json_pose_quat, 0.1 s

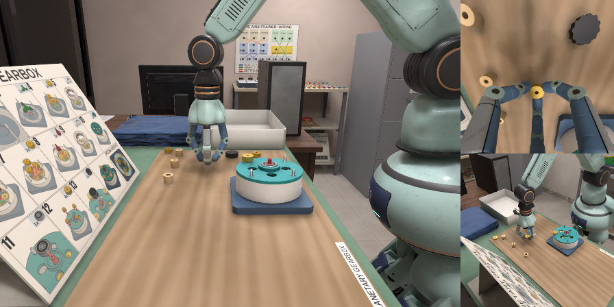R 475 29 40, 0 0 -100, -95 30 0, 20, tips 0 -19 146, 15 9 145, -15 9 145. Base. Camera 286 726 288, 18 -93 -31, -98 -19 1
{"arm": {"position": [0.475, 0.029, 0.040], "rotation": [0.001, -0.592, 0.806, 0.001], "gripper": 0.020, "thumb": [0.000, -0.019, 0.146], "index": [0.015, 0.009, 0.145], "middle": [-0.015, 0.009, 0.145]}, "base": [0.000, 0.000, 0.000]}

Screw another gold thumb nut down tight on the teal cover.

{"arm": {"position": [0.462, 0.039, 0.073], "rotation": [0.001, -0.620, 0.785, 0.001], "gripper": 0.005, "thumb": [0.000, -0.011, 0.141], "index": [0.006, 0.003, 0.140], "middle": [-0.006, 0.003, 0.140]}}
